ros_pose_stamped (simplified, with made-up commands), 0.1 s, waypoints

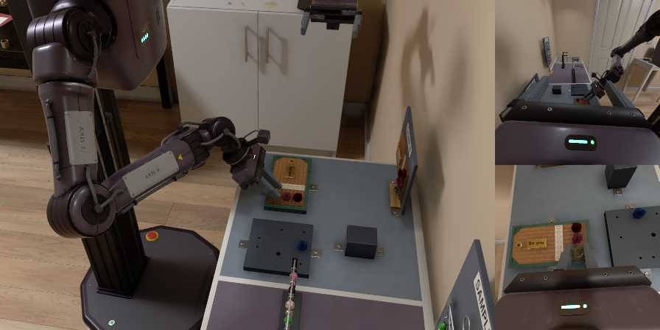R 438 -99 42, 64 3 -76, 6 -100 0, 21. L 514 174 325, -3 -100 -7, -100 3 -5, 110. Camera 572 -943 893, -17 72 -67, 98 22 -2
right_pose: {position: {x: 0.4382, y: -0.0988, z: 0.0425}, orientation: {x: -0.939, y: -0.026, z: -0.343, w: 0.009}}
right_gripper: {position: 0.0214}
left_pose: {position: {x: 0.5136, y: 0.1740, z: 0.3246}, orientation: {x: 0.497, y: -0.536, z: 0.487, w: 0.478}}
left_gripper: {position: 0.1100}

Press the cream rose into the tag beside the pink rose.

right_pose: {position: {x: 0.4388, y: -0.0985, z: 0.0375}, orientation: {x: -0.940, y: -0.026, z: -0.341, w: 0.009}}
right_gripper: {position: 0.0004}
left_pose: {position: {x: 0.5138, y: 0.1743, z: 0.3244}, orientation: {x: 0.497, y: -0.536, z: 0.487, w: 0.478}}
